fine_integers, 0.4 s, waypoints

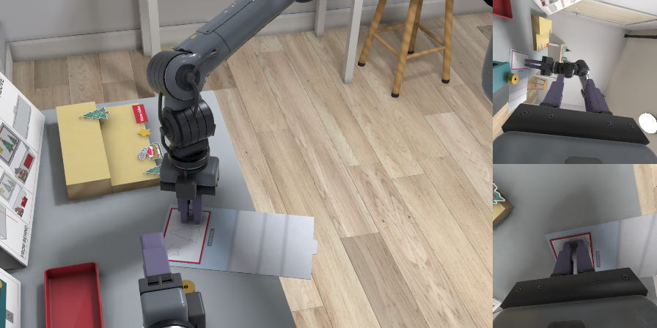R 420 -374 14, 0 0 -100, -94 34 0, 13. L 512 -80 242, -1 -100 0, 0 0 100, 41. Camera 550 529 911, -19 -74 -65, -97 23 2
42022,-37357,1436,-17990,25743,-32,1278,51225,-8012,24155,15727,-95,-54,4051

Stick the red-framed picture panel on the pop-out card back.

42162,-37672,4002,-18111,25667,-16,3876,51206,-7975,24144,15727,-98,-51,4051
